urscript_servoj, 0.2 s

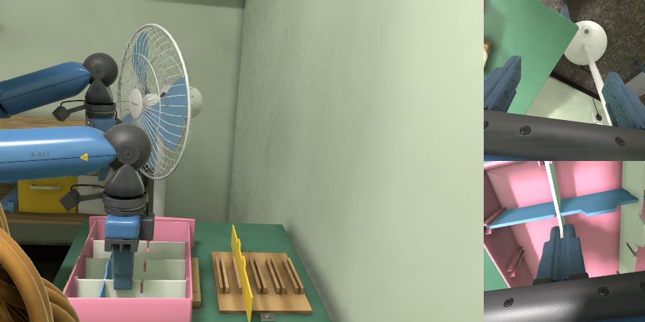R joints 11 -21 115 0 -95 9, 299 -260 50, 0 0 -100, 35 94 0, 2. L joints -20 -11 122 0 -111 20, 341 120 129, 0 0 -100, 0 100 0, 94. Torso joints 714. Base. Camera 110 -971 457, 47 85 -26, 88 -46 8
servoj([0.1999, -0.3663, 2.0137, 0.0002, -1.6513, 0.1612]) # right
rq_move(249) # right
servoj([-0.3514, -0.1911, 2.1227, 0.0000, -1.9319, 0.3515]) # left
rq_move(0) # left
set_torso([0.714])
set_base([0.000, 0.000, 0.0000])

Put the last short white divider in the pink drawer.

servoj([0.2000, -0.3659, 2.0100, 0.0002, -1.6481, 0.1613]) # right
rq_move(206) # right
